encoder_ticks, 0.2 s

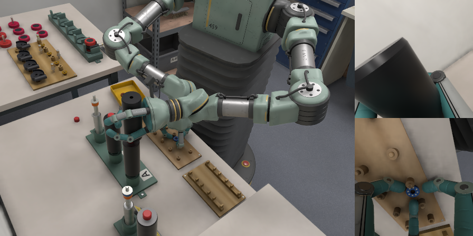R joints 73 9 -105 102 -138 92 142, 385 23 7, 0 0 -100, -31 95 0, 33, tips 0 -25 132, 21 12 132, -21 12 132. L joints 85 32 -102 101 -14 -45 -146, 684 10 321, 83 -56 0, -56 -83 0, 27, tips 0 -13 123, 21 -18 149, -21 -10 147. Torso joints 326. Base. Camera 1047 434 871, -61 -39 -69, -59 81 7
2880,2154,856,3212,476,3098,3664,33,0,-25,132,21,12,132,-21,12,132,3011,2409,887,3193,1891,1536,386,27,0,-13,123,21,-18,149,-21,-10,147,326,0,0,2048

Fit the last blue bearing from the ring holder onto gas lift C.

2879,2154,855,3210,475,3097,3664,27,0,-20,133,18,11,133,-18,11,133,3015,2409,884,3193,1898,1537,383,32,-1,-28,110,23,-8,148,-20,3,144,326,0,0,2048
